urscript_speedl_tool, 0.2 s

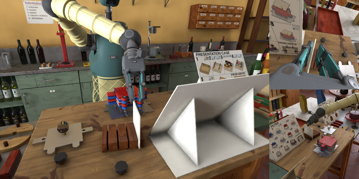R 7 207 475, 10 75 -65, -99 -1 -16, 21. Base. Camera 388, 0 36 93, 100 0 0

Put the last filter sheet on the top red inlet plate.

speedl(in_tool([-0.022, -0.002, 0.076, 0.00, 0.00, 0.00]), a=5)
rq_move(205)
set_base([0.000, 0.000, 0.00])
